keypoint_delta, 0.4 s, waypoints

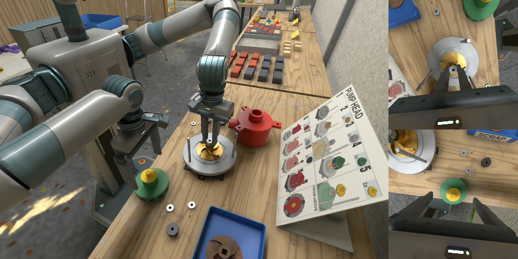R -158 476 366, 0 100 0, -36 0 -93, 128. L 43 479 479, 0 100 0, -87 0 49, 24. Base. Camera 586, -2 67 75, 100 2 0

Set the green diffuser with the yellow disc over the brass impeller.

R500508500 L500506499521500489478500512 B500500500
